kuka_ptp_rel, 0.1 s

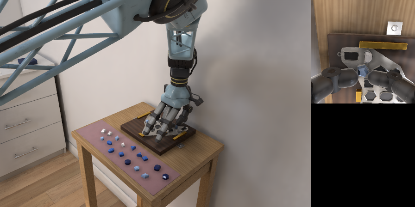R joints 22 64 40 80 -47 53 -142, 851 16 915, 0 0 -100, -99 14 0, 13, tips 0 -20 158, 30 125 157, 0 17 160, -30 125 157. Torso joints 613. Camera 155 -405 1449, 70 53 -48, 61 -79 3

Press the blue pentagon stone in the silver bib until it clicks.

PTP_REL {A1 0.04, A2 -0.18, A3 0.07, A4 0.08, A5 0.09, A6 0.10, A7 -0.01}
GRIP(3.9)
